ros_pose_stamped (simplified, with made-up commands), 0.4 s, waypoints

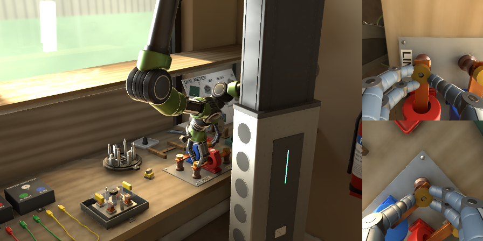R 340 -55 72, -2 -5 -100, -40 -92 5, 18, tips 0 -18 145, 12 18 146, -12 17 146. L 202 89 72, -5 -1 -100, 98 19 -5, 15, tips 0 16 144, 12 -21 146, -12 -11 145. Base. Camera -910 766 702, 83 -45 -33, -48 -88 -1
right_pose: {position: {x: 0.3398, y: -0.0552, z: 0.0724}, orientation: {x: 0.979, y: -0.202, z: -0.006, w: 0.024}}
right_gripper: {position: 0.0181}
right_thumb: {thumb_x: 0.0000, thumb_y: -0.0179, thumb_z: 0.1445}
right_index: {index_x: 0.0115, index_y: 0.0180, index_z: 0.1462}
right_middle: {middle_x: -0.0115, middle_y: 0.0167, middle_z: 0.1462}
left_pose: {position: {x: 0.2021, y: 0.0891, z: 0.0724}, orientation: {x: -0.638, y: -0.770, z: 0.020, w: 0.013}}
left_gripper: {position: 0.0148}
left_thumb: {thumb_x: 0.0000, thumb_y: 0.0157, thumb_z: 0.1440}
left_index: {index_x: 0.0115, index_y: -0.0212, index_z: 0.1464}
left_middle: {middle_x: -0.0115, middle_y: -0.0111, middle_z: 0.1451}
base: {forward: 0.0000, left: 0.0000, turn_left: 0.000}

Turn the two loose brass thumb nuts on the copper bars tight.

right_pose: {position: {x: 0.3400, y: -0.0566, z: 0.0730}, orientation: {x: 0.936, y: -0.349, z: -0.009, w: 0.030}}
right_gripper: {position: 0.0028}
right_thumb: {thumb_x: 0.0000, thumb_y: 0.0115, thumb_z: 0.1290}
right_index: {index_x: 0.0115, index_y: -0.0051, index_z: 0.1364}
right_middle: {middle_x: -0.0115, middle_y: -0.0056, middle_z: 0.1366}
left_pose: {position: {x: 0.2007, y: 0.0938, z: 0.0727}, orientation: {x: -0.635, y: -0.772, z: 0.017, w: 0.017}}
left_gripper: {position: 0.0000}
left_thumb: {thumb_x: 0.0000, thumb_y: -0.0073, thumb_z: 0.1334}
left_index: {index_x: 0.0115, index_y: 0.0117, index_z: 0.1289}
left_middle: {middle_x: -0.0115, middle_y: -0.0030, middle_z: 0.1417}
base: {forward: -0.0001, left: 0.0001, turn_left: 0.000}
